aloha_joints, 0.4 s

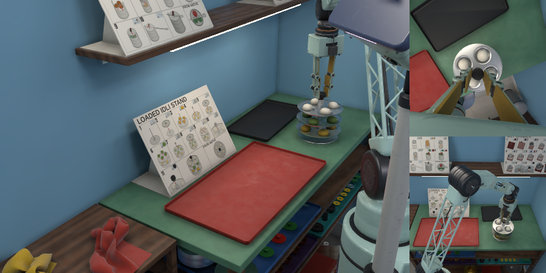R joints 53 24 103 0 53 163, 454 -564 1028, 0 0 -100, -58 -81 0, 36. Torso joints 14. Camera -175 1226 1715, 51 -74 -43, -83 -56 -2
[0.924, 0.420, 1.804, -0.005, 0.920, 2.841, 0.21, 0.014]

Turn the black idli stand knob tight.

[0.924, 0.420, 1.804, -0.006, 0.919, 2.733, 0.29, 0.014]
